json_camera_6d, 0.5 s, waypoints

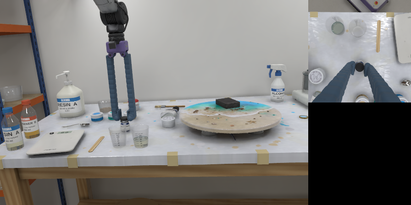R -128 52 1092, 7 96 26, -97 1 22, 33. Camera 382, -7 -97 -24
{"arm": {"position": [-0.128, 0.052, 1.092], "rotation": [-0.215, 0.265, -0.940, -0.974, 0.007, 0.225], "gripper": 0.033}}

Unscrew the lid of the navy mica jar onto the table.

{"arm": {"position": [-0.126, 0.068, 1.091], "rotation": [0.569, 0.158, -0.807, -0.819, 0.191, -0.541], "gripper": 0.000}}
